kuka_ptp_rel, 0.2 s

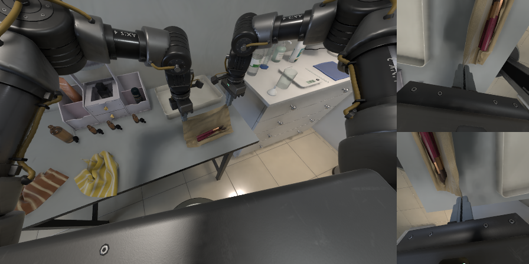R joints 111 28 -118 95 -70 17 51, 560 -245 120, 0 0 -100, 97 24 0, 2. L joints 109 -6 -111 86 -68 21 106, 506 -24 120, 0 0 -100, -97 -24 0, 2. Torso joints 627. Base. Head -11 55. Camera 121 -14 561, 56 -11 -82, -19 -98 0

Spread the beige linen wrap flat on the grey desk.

R: PTP_REL {A1 -1.16, A2 -2.10, A3 -0.63, A4 -4.99, A5 0.40, A6 1.01, A7 -2.56}
R: GRIP(0.0)
L: PTP_REL {A1 -0.27, A2 -0.40, A3 -2.41, A4 -3.55, A5 1.27, A6 1.37, A7 -2.97}
L: GRIP(0.7)
